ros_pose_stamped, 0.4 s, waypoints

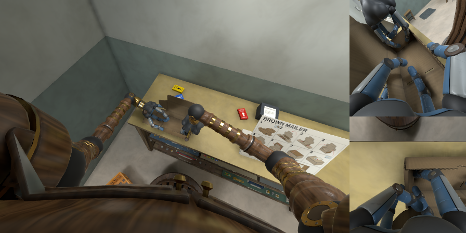R 497 -7 42, 9 0 -100, 82 57 8, 0, tips 0 34 122, 34 -2 181, -2 33 181, -26 0 181. L 537 175 49, -19 -92 -35, -98 17 10, 130, tips 0 79 180, 15 0 179, -5 -71 178, -13 0 177. Base. Camera 98 16 916, 48 11 -87, 22 -98 0
right_pose: {position: {x: 0.4966, y: -0.0073, z: 0.0423}, orientation: {x: 0.461, y: 0.886, z: 0.023, w: 0.039}}
right_gripper: {position: 0.0000}
right_thumb: {thumb_x: 0.0000, thumb_y: 0.0344, thumb_z: 0.1223}
right_index: {index_x: 0.0340, index_y: -0.0017, index_z: 0.1806}
right_middle: {middle_x: -0.0017, middle_y: 0.0330, middle_z: 0.1812}
right_ring: {ring_x: -0.0264, ring_y: 0.0000, ring_z: 0.1806}
left_pose: {position: {x: 0.5373, y: 0.1751, z: 0.0494}, orientation: {x: 0.550, y: -0.610, z: 0.336, w: 0.462}}
left_gripper: {position: 0.1303}
left_thumb: {thumb_x: 0.0000, thumb_y: 0.0793, thumb_z: 0.1798}
left_index: {index_x: 0.0147, index_y: 0.0000, index_z: 0.1790}
left_middle: {middle_x: -0.0048, middle_y: -0.0706, middle_z: 0.1785}
left_ring: {ring_x: -0.0129, ring_y: -0.0001, ring_z: 0.1765}
base: {forward: 0.0000, left: 0.0000, turn_left: 0.000}

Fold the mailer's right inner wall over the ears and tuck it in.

right_pose: {position: {x: 0.4970, y: -0.0076, z: 0.0416}, orientation: {x: 0.461, y: 0.886, z: 0.022, w: 0.039}}
right_thumb: {thumb_x: 0.0000, thumb_y: 0.0343, thumb_z: 0.1224}
right_index: {index_x: 0.0329, index_y: -0.0026, index_z: 0.1806}
right_middle: {middle_x: -0.0022, middle_y: 0.0308, middle_z: 0.1806}
right_ring: {ring_x: -0.0229, ring_y: 0.0000, ring_z: 0.1804}
left_pose: {position: {x: 0.5353, y: 0.1737, z: 0.0455}, orientation: {x: 0.542, y: -0.601, z: 0.344, w: 0.477}}
left_gripper: {position: 0.1153}
left_thumb: {thumb_x: 0.0000, thumb_y: 0.0697, thumb_z: 0.1797}
left_index: {index_x: 0.0145, index_y: 0.0000, index_z: 0.1785}
left_middle: {middle_x: -0.0044, middle_y: -0.0590, middle_z: 0.1772}
left_ring: {ring_x: -0.0221, ring_y: 0.0000, ring_z: 0.1792}
